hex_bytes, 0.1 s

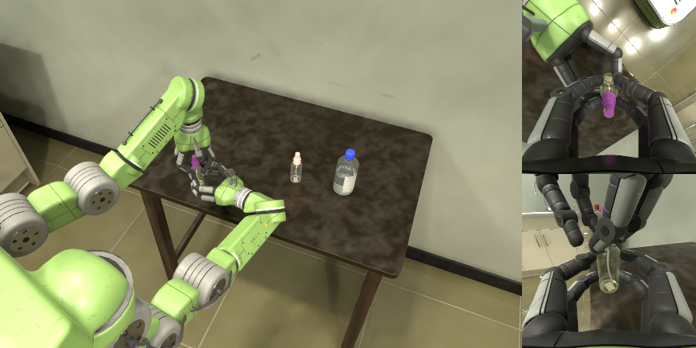R -182 975 868, -82 5 57, 57 0 82, 27, tips 19 -22 146, 18 21 146, -18 21 145, -18 -22 146. L -181 922 855, -1 100 0, -95 -1 -30, 15, tips 19 16 147, 18 -15 146, -18 -17 147, -18 17 146. Camera 1074, 0 74 67, 100 0 0

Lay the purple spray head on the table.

800800800800800800E768008008008008008008008008008008008007F87CA7F87F680155AE0B800800800800800800800800800800800800
